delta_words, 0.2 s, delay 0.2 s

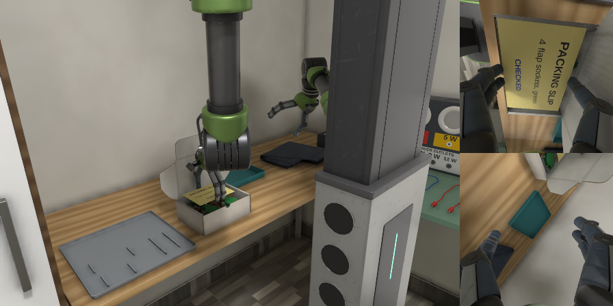R 198 362 1287, -66 74 14, -75 -64 -16, 118, tips 0 -68 146, 12 67 147, -12 67 147. L -92 540 1082, 0 100 -1, -66 1 75, 102, tips 0 60 145, 12 -59 147, -12 -59 147. Base. Camera 653, -1 35 94, 100 3 0

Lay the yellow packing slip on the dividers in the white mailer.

R right 0 tipaway 0 close 1i500499500m500499500 L right 19 down 23 away 24 tipaway 0 close 15t500496501i500504501m500504501 B500500500
